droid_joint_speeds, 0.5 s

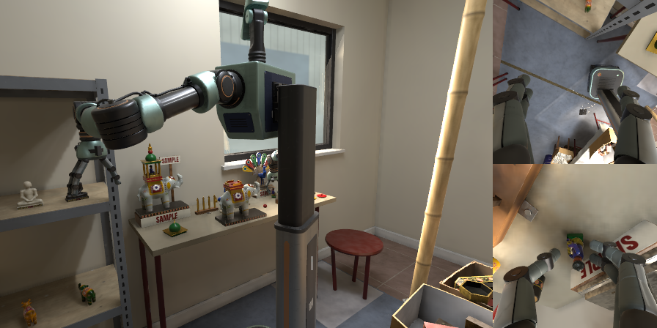R joints -5 50 53 51 -53 -51, 323 -693 46, 8 -18 -98, 92 40 0, 44, tips 0 -31 146, 12 30 147, -12 30 146. L joints 1 72 113 -107 97 -68, 406 447 339, 1 0 -100, 0 -100 0, 126, tips 0 75 145, 12 -74 147, -12 -74 147. Torso joints 887. Base. Camera -463 919 550, 52 -84 -17, -85 -52 -2

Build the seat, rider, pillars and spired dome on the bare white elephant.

[0.07, -0.05, -0.10, -0.03, 0.03, -0.06, 0.70, 0.000, 0.007, 0.000, 0.000, -0.011, 0.000, 0.000, -0.008, -0.001, 0.00, 0.00, 0.00, 0.00, 0.00, 0.00, 0.00, 0.000, 0.000, 0.000, 0.000, 0.000, 0.000, 0.000, 0.000, 0.000, 0.000, 0.000, 0.000, 0.000]
